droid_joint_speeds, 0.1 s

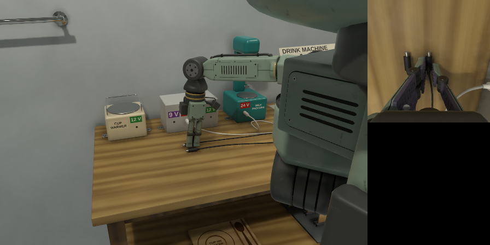R joints 63 100 -94 93 103 -82 -43, 756 -138 20, 3 8 -100, 95 -32 0, 12. Torso joints 568. Base. Camera 32 341 458, 78 -48 -39, -54 -84 -3

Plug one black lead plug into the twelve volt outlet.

[0.04, 0.06, 0.07, 0.05, 0.01, -0.02, 0.07, 1.00, 0.001, 0.000, 0.000, 0.00]
